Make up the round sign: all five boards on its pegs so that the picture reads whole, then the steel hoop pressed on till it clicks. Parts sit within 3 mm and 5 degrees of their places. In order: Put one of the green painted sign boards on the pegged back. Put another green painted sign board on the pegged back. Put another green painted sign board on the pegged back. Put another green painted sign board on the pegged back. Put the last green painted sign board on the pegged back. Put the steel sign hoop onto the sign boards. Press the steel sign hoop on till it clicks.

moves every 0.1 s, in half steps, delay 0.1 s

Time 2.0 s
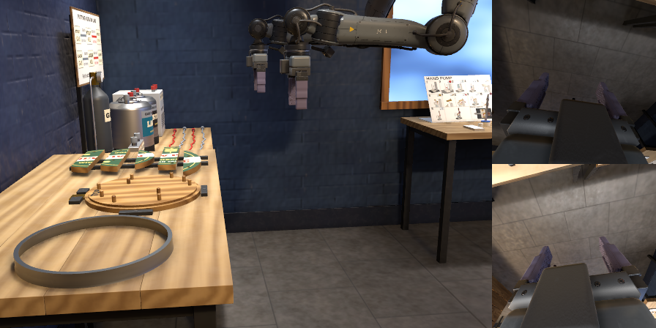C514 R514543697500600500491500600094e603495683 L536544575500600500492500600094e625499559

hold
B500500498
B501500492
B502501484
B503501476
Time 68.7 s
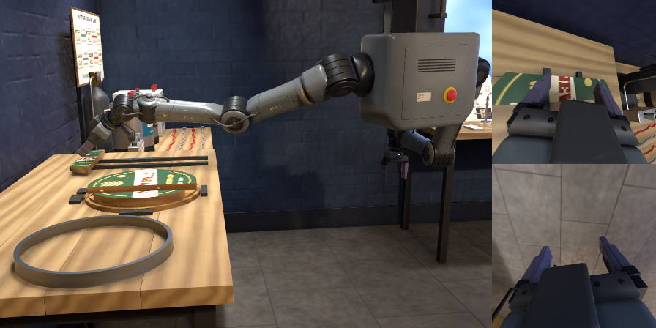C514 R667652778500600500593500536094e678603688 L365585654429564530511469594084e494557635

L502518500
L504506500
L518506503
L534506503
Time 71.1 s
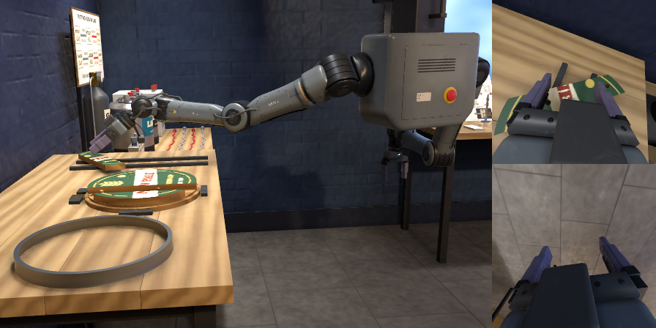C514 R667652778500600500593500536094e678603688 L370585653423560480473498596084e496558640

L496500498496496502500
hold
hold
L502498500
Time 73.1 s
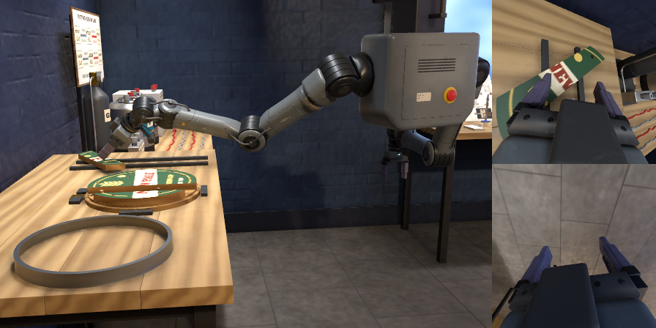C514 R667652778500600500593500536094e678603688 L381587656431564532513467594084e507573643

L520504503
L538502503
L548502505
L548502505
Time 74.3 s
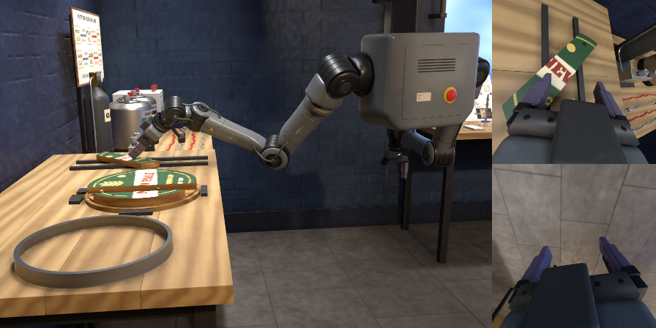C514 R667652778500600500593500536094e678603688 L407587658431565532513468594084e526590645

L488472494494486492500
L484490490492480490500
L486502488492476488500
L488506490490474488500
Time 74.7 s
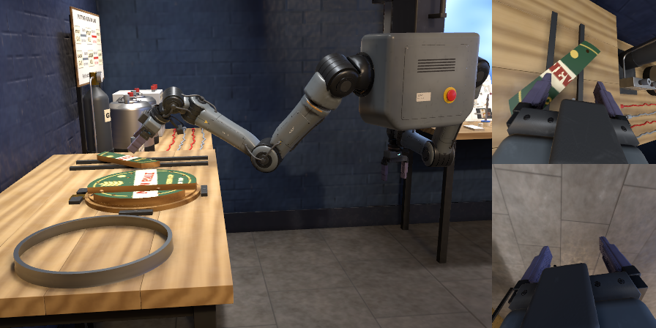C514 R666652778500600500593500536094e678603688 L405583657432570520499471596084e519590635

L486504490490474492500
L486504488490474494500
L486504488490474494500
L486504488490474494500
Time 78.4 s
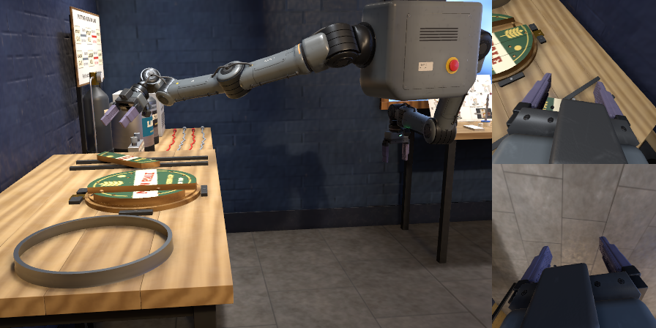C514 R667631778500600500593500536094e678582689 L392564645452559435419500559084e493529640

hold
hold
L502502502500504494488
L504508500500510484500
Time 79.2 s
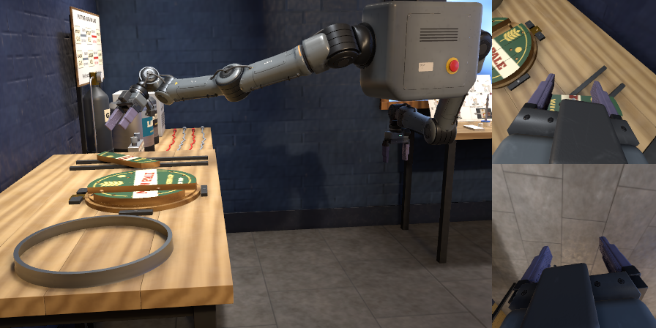C514 R667631778500600500593500536094e678582688 L393567645456568441429515569072e493531637

L508518502503522472500
L508516502503524472500
L510516502505524472500
L510516502505524472500
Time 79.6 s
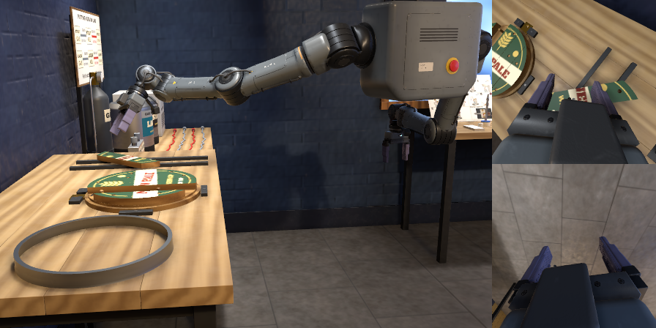C514 R667630778500600500593500536094e678582688 L395571646462578450447527581072e492534633

L510516502505526474500
L510516502505526476500
L510516502505526476500
L510516502507528476500
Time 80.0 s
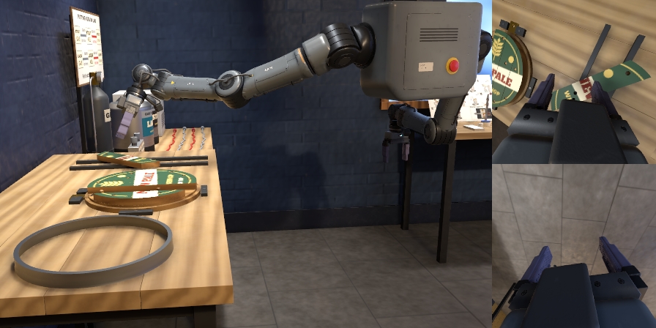C514 R667631778500600500593500536094e678582688 L397574646470586460471532590072e492536630

L508516502507528478500
L508516502507528478500
L510514502509528478500
L510514502509528480500
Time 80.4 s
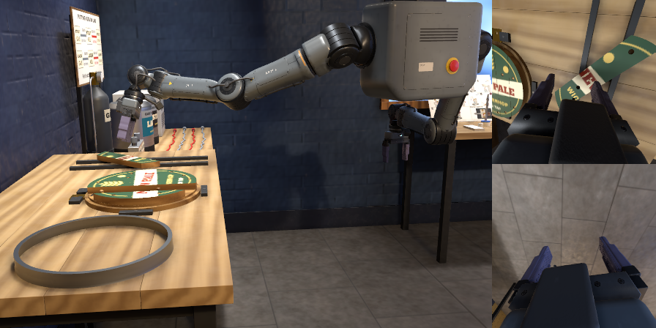C514 R667631778500600500593500536094e678582688 L399578647478593470497530595072e493538629

L510514502509530482500
L510514502511530482500
L510514502511530482500
L510514504511530482500
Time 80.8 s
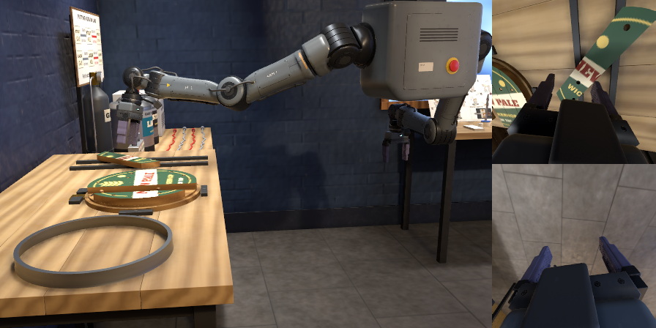C514 R667631778500600500593500536094e678582688 L402581647486597481523522595072e493539628

L510514504512530484500
L510514502512530486500
L510514500512530488500
L508512502512528488500
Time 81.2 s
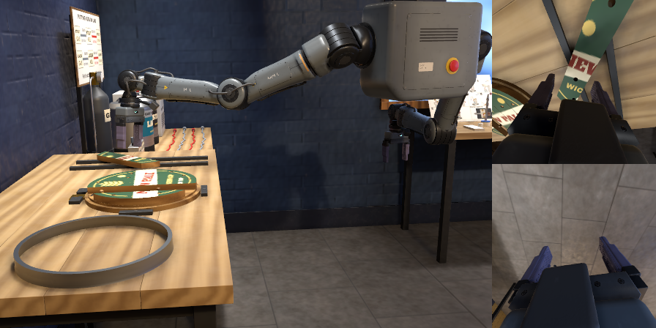C514 R667630778500600500593500536094e678582688 L404584648494600493547509588072e493539628

L506508502510522490500
L504504502508514494500
L502504500504508498500
L502502500
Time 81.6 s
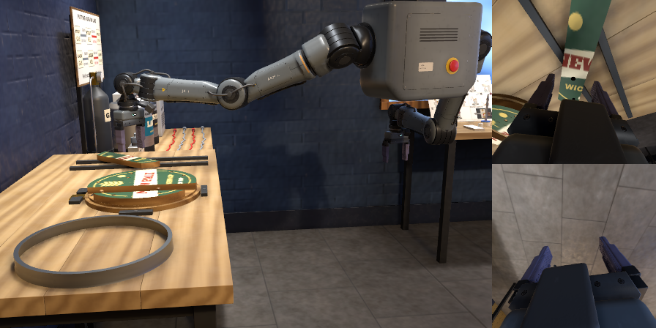C514 R667631778500600500593500536094e678582688 L405586648500600500560500580072e493539628

hold
hold
L500520500
L500540498500502498500
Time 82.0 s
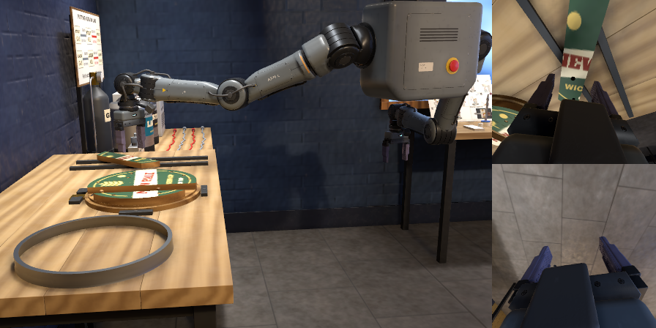C514 R667630778500600500593500536094e678582688 L405586648499600500560500580072e493539628

L502544498
L500532500
L500518500
hold
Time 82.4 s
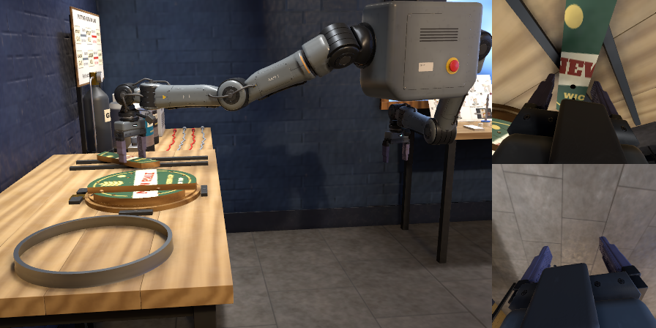C514 R667630778500600500593500536094e678582688 L405595648501600500561499579072e493539628

L500502500
hold
hold
hold
L500498500498500500460
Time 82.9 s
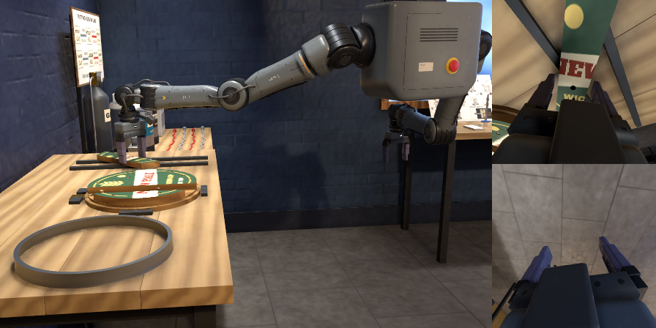C514 R667630778500600500593500536094e678582688 L405595648500600500561499579072e493539628

L500498500498500500460
L500500500500500500460
hold
hold
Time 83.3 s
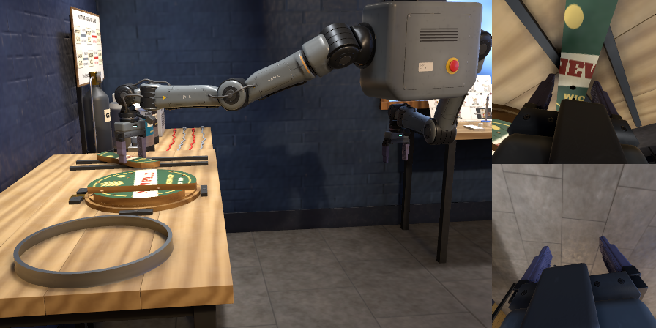C514 R667630778500600500593500536094e678582688 L405595648501600500561500579067e493539628

L500500500500500500460
L500500500500500500490
L500500500500500500490
L500492500500500500490
L500476500
L498472500
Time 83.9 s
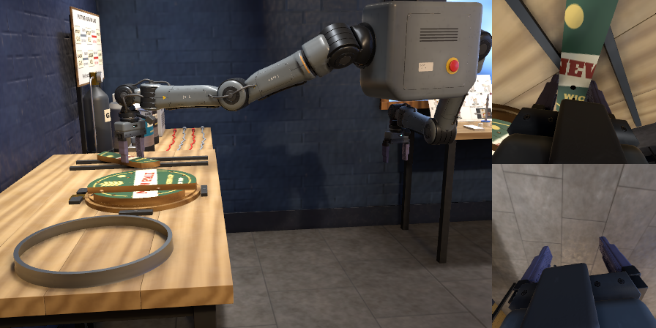C514 R667631778500600500593500536094e678582688 L406595648501600500561500579056e493539628

L498484500
hold
hold
hold
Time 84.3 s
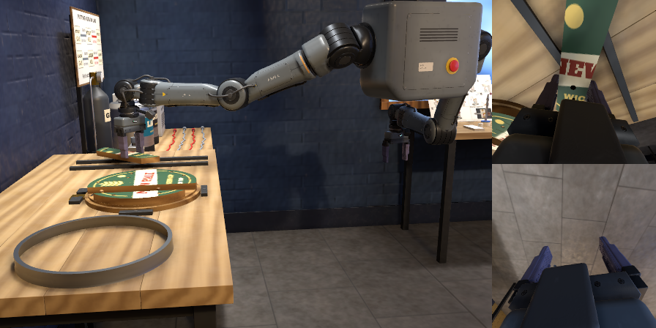C514 R667630778500600500593500536094e678582688 L406591648501600500561500579056e493539628

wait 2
L498498500
R500496500 L498494500
R500488500e500488500 L498486500e500488500
R500476500e500472500 L498474500e502474500
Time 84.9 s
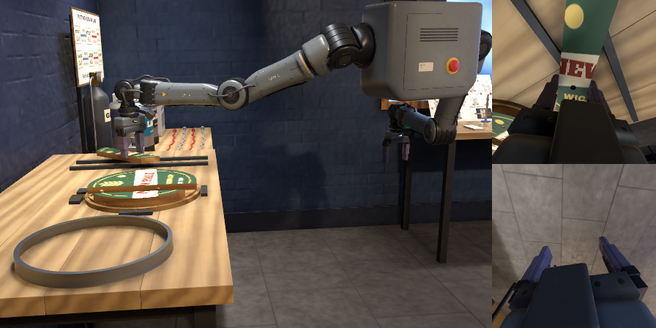C514 R667630778500600500593500536094e678582688 L406591648501600500561500579056e493539628

R498464502e500462500 L498462502e502464500
R498454500e500460500 L500454502e500462500
R500448500e498458500 L500446500e500460500
R500456500e498458500 L500452500e500460500
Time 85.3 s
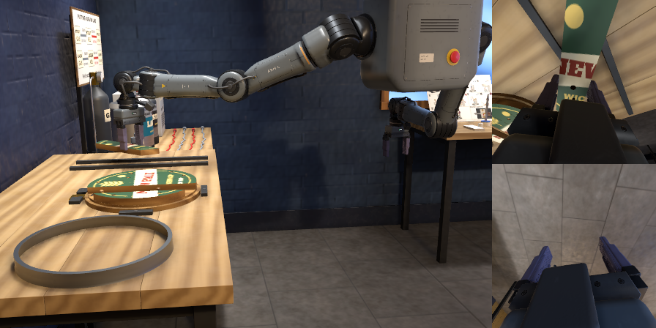C514 R667622778500600500593500536094e678575689 L405583648501600500561500579056e493532628

R500460500e500460500 L500460500e500460500
R500462500e500460500 L500462500e500460500
R500460500e500460500 L498458500e500460500
R498460500e500460500 L498458500e500462500
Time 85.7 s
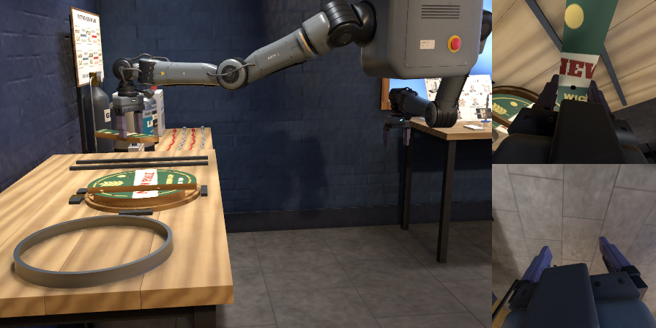C514 R667612778500600500593500536094e678565689 L406573648501600500561500579056e493523628

R498462500e500460500 L498460500e500462500
R500460500e500460500 L500458500e500462500
R500462500e500460500 L500460500e500462500
R500462500e500460500 L500460502e500462500
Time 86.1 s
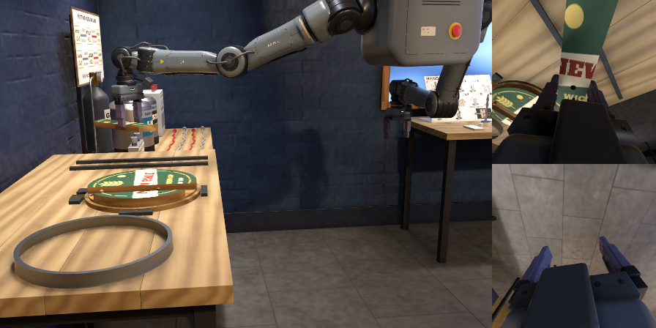C514 R667603778500600500593500536094e678556689 L405564648501600500561500579056e493514628

R500462500e500460500 L500460500e500462500
R500462500e500460500 L498462500e500462500
R498472500e502462498 L498472500e500462500
R498484500e502472498 L500482500e502474502
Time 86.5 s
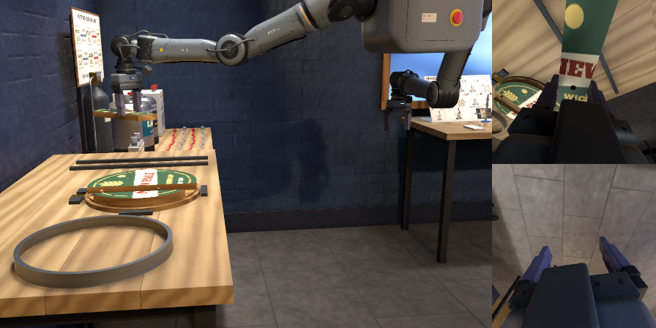C514 R667595778500600500593500536094e678548689 L405555648501600500561500579056e493505628

hold
hold
hold
hold
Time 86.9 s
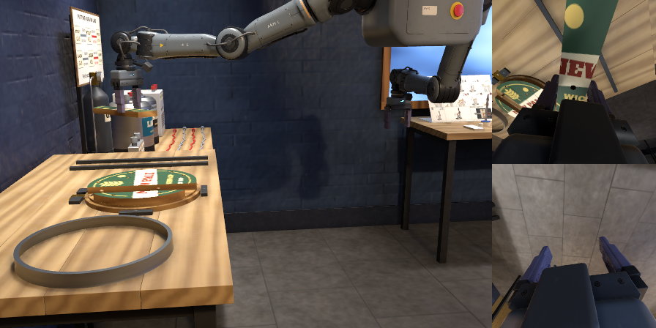C514 R667593778500600500593500536094e678544688 L406554648501600500561500579056e493501628

hold
L507518470500494502500
L516538438500486502500
L524548421500482500500
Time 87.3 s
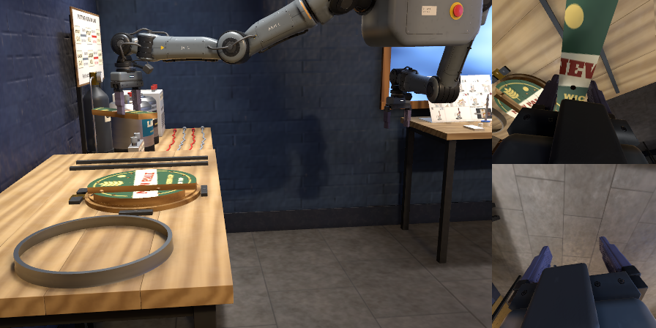C514 R666593778500600500593500536094e678544688 L406556644500600500558500581056e494504627

L527546417500482500500
L527544419500482500500
L527544417500482500500
L529542417500482500500
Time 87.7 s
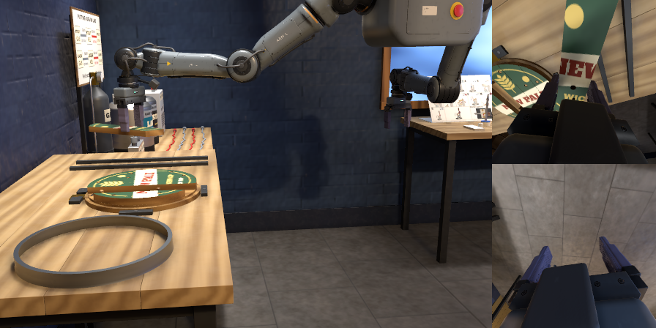C514 R667593778500600500593500536094e678544688 L412567625500600500546500589056e501518618

L529538415500480500500
L531534415500480500500
L531532415498482500500
L533530413498480500500
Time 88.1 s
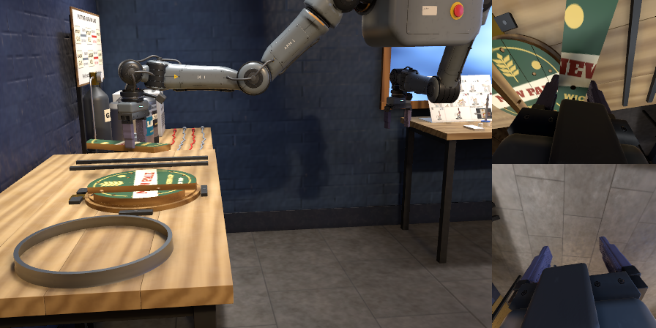C514 R667593778500600500593500536094e678544688 L419576606500600501532500595056e508526609

L535526413500480500500
L535524413500480500500
L537522413500480502500
L539518411500480502500
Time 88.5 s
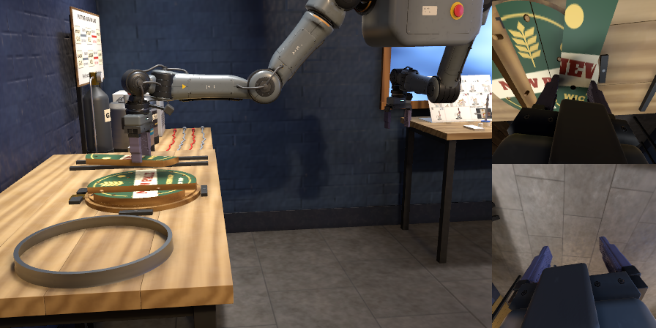C514 R667593778500600500593500536094e678544688 L427582586500600500517500599056e514532602

L539516411498480500500
L539512411498480500500
L539508413500480500500
L538506419500482500500
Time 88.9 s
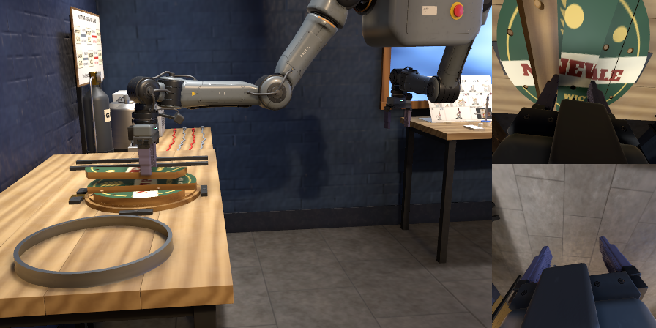C514 R667593778500600500593500536094e678544688 L436585566499600500501500600056e520535595

L534504429500484500500
L521500459
hold
L498498500
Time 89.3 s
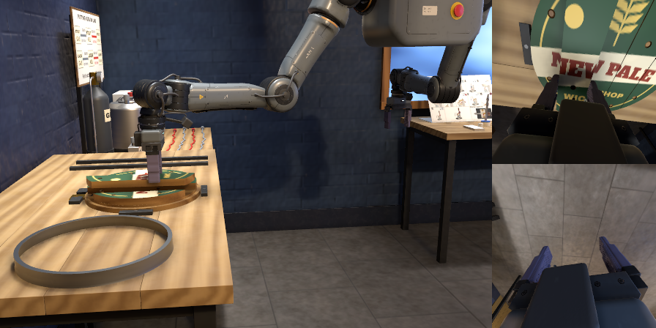C514 R667593778500600500593500536094e678544688 L442586554499600500492499600056e524536590

hold
L498500500498498500500
L500506500488498500500
L500512500480500499500
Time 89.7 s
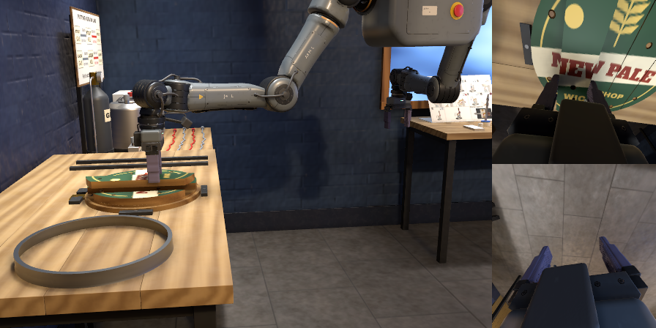C514 R667593778500600500593500536094e678544689 L442586554500600498491502600056e524536589

L502512500486500500500
L500508500496500500500
L498504502
L498502504
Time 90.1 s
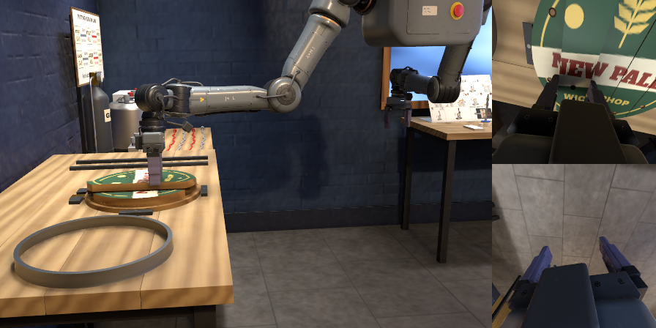C514 R667593778500600500593500536094e678544689 L442589554501600490492510599056e526537588

L498506502506500500500
L500510498512500500500
L498508498512500502500
L498506498510500502500
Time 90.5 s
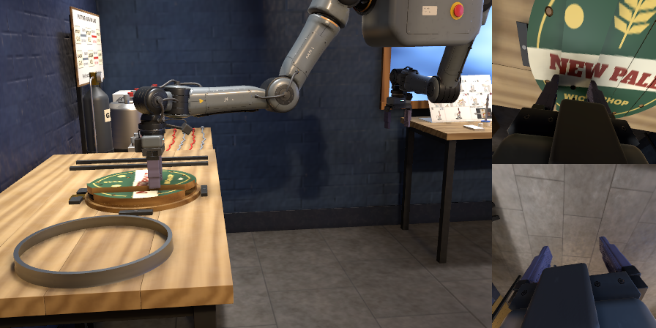C514 R667593778500600500593500536094e678544688 L442591554501600496492504600056e524537590

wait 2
L498498500
hold
L498500500500500500516
hold
